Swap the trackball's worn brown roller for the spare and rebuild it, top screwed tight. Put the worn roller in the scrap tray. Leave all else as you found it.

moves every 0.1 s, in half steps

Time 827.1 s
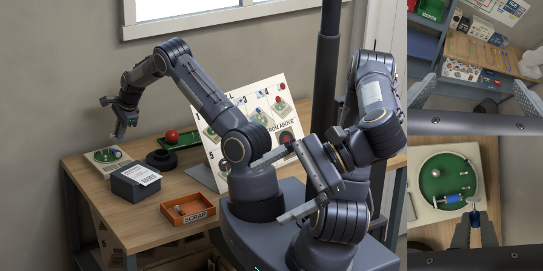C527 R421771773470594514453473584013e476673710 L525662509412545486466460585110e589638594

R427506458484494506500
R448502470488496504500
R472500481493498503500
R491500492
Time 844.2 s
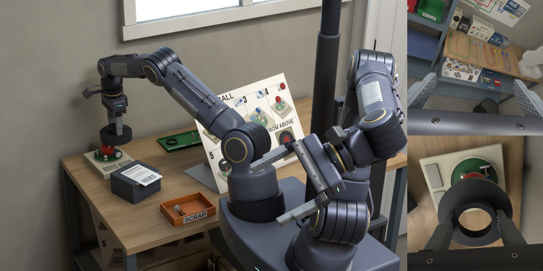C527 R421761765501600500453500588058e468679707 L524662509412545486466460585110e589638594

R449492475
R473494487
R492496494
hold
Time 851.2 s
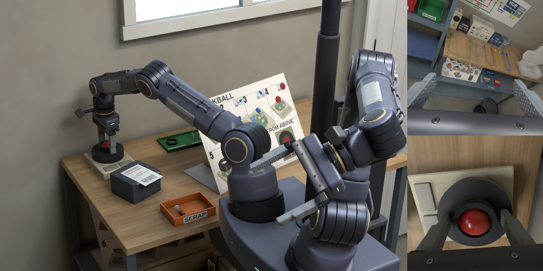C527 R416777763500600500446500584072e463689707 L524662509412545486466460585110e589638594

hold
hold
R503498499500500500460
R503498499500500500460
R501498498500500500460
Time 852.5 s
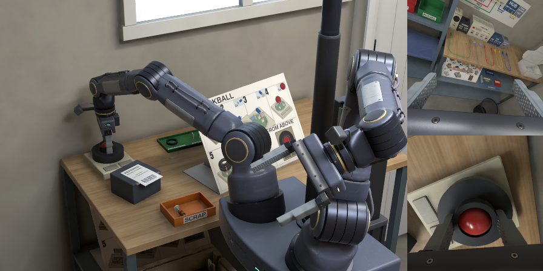C527 R416777762500600500479500598058e462690706 L525662509412545486466460585110e589638594

R501508498500588500500
R501508498500596500500
R501510498500598500500
R502510501502598501500
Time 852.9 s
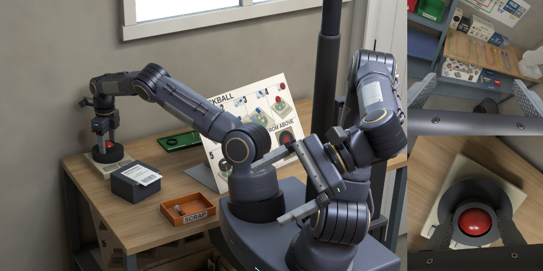C527 R416777762500600500546500589058e461691705 L525662509412545486466460585110e589638594

R502512501502596501500
R502512501500600500500e486516488
R502514501500598500500
R502514501500598500500
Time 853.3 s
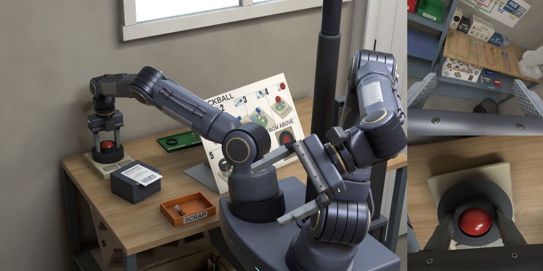C527 R416777762500600500593500537058e459692702 L525662508412545486466460585110e589638594

R502516501500598500500
R502516501500598500500
R503516502500598500500
R503516502500594500500
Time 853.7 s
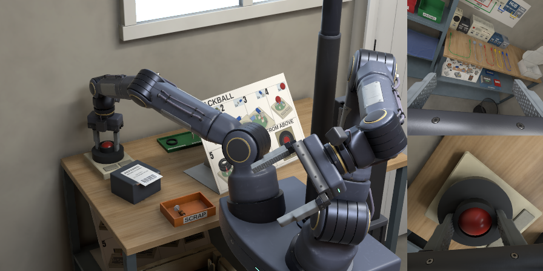C527 R415777762500600500594500466058e457694701 L525662508412545486466460585110e589638594

R503516502500584500500
R504516501500572500500
R504516501500564500500
R504516501500552500500
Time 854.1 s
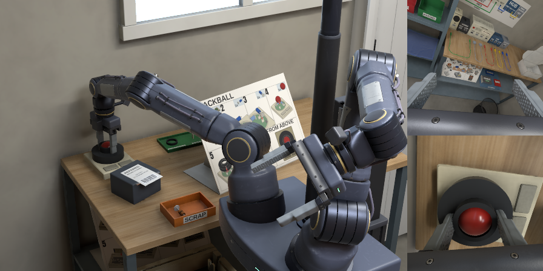C527 R415777762500600500567500426058e456695700 L525662509412545486466460585110e589638594

R504516501500542500500
R504516501500528500500
hold
hold
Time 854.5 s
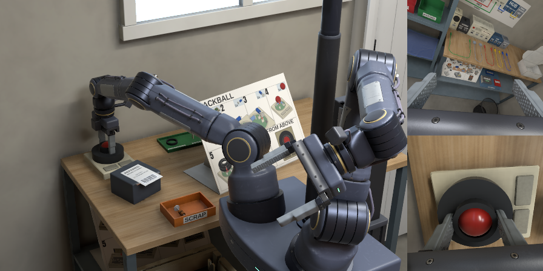C527 R415777762500600500556500417059e456695700 L525662509412545486466460585110e589638594

R504514501500514500500
R504514501500520500500e493512496
R504514501500518500500
hold
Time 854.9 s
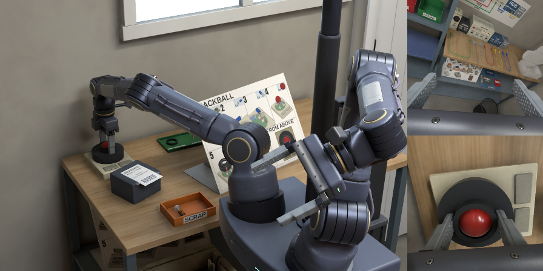C527 R416777763500600500552500414059e456696699 L525662509412545486466460585110e589638594

hold
R503506499500504500523
R503498499500500500500
R503496499
hold
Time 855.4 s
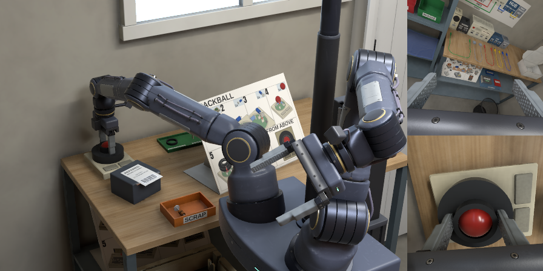C527 R415777763500600500552500415070e456696699 L524662509412545486466460585110e589638594

hold
R504494498
R504476498
R504456498502498501500
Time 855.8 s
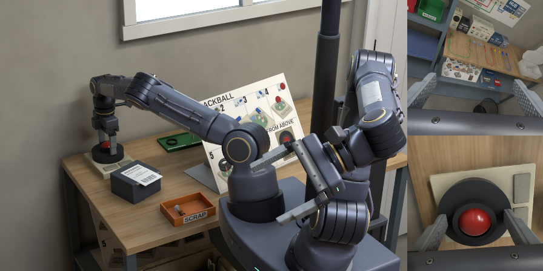C527 R416775762500600500552500414082e456694699 L524662509412545486466460585110e589638594

R511440491504490505500
R520436482509482508500
R526444476512478511500
R531458472514474512500
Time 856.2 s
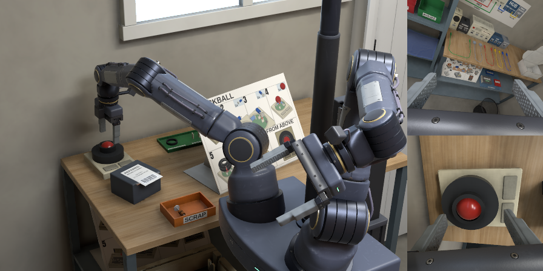C527 R419763759494600506561508421082e459679691 L524662509412545486466460585110e589638594

R533468472517472511500
R535472470517470511500
R536474469516470508500
R537476467517470507500
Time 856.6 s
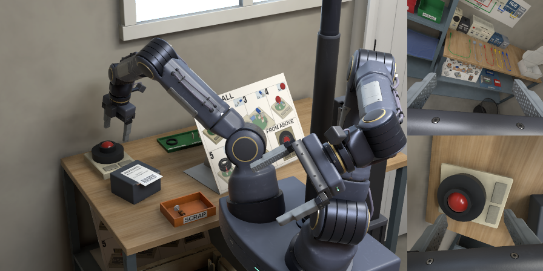C527 R426757753484597515575522438082e468663683 L524662509412545486466460585110e589638594

R538478465517470507500
R540480466517470504500
R538482468516470501500e554452484
R535484470513472502500e549462488
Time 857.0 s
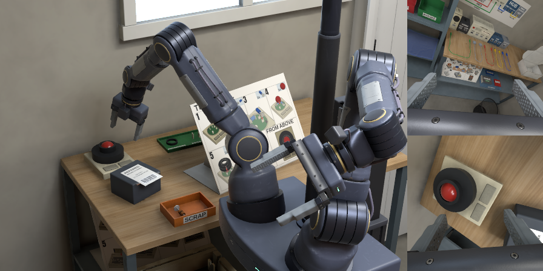C527 R434753746476594523586532460082e480651679 L525662509412545486466460585110e589638594

R527488475512478501500e543470493
R518492483507486500500e531482497
R508496491
R504498498
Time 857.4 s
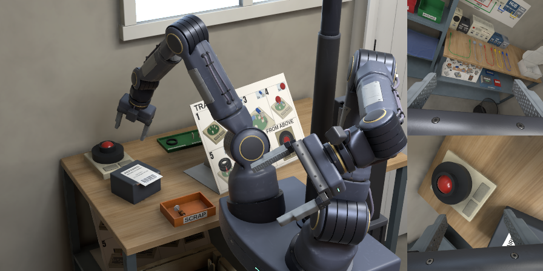C527 R438751742472593525590534472082e487646678 L525662509412545486466460585110e589638594

R501498498500500500500
hold
hold
hold
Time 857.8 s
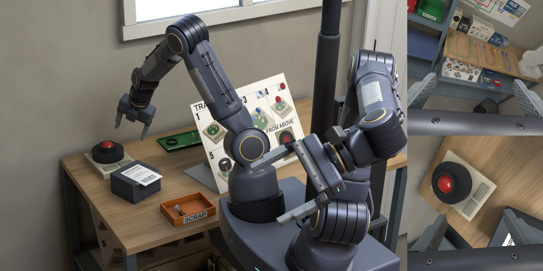C527 R438751742472593525590534472082e487646678 L525662509412545486466460585110e589638594

hold
hold
hold
hold
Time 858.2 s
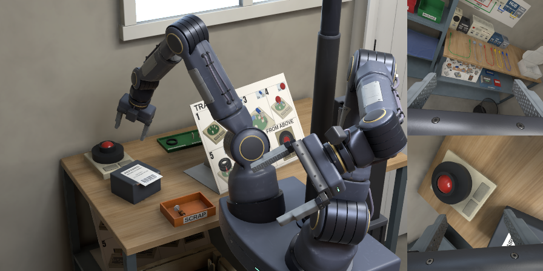C527 R438751742472593525590534472082e487646678 L525662509412545486466460585110e589638594

done
